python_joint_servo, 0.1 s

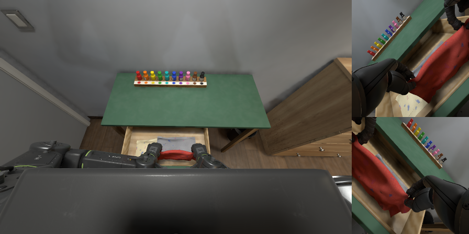R joints -10 38 -59 122 -24 -66 66, 262 -99 808, 0 0 -100, 99 13 0, 1, tips 13 34 103, 21 47 105, 6 47 105, -8 36 47, -18 35 43. L joints 30 42 -104 123 -17 -77 95, 264 90 814, 0 0 -100, -99 17 0, 0, tips 13 -36 103, 19 -48 105, 5 -47 104, -8 -36 47, -18 -35 43. Torso joints 841. Base. Head 0 62. Camera 116 0 1492, 47 0 -88, 0 -100 0
right.servo_j([-0.177, 0.666, -1.027, 2.127, -0.423, -1.144, 1.160])
right.gripper.move(0.001)
right.move_thumb(0.013, 0.034, 0.103)
right.move_index(0.021, 0.047, 0.105)
right.move_middle(0.006, 0.047, 0.105)
right.move_ring(-0.008, 0.036, 0.047)
right.move_little(-0.018, 0.035, 0.043)
left.servo_j([0.522, 0.735, -1.809, 2.138, -0.302, -1.350, 1.658])
left.gripper.move(0.000)
left.move_thumb(0.013, -0.036, 0.103)
left.move_index(0.019, -0.048, 0.105)
left.move_middle(0.005, -0.047, 0.104)
left.move_ring(-0.008, -0.036, 0.047)
left.move_little(-0.018, -0.035, 0.043)
torso.move(0.841)
base.move(0.000, 0.000, 0.000)
head.move(0.002, 1.082)

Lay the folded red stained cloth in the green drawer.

right.servo_j([-0.189, 0.665, -1.032, 2.113, -0.443, -1.131, 1.174])
right.gripper.move(0.000)
right.move_thumb(0.014, 0.048, 0.097)
right.move_index(0.019, 0.038, 0.102)
right.move_middle(0.005, 0.039, 0.101)
right.move_little(-0.018, 0.034, 0.043)
left.servo_j([0.506, 0.731, -1.816, 2.126, -0.323, -1.347, 1.669])
left.move_thumb(0.014, -0.046, 0.098)
left.move_index(0.018, -0.041, 0.102)
left.move_middle(0.005, -0.040, 0.101)
left.move_ring(-0.009, -0.036, 0.047)
left.move_little(-0.018, -0.034, 0.043)
head.move(0.001, 1.082)
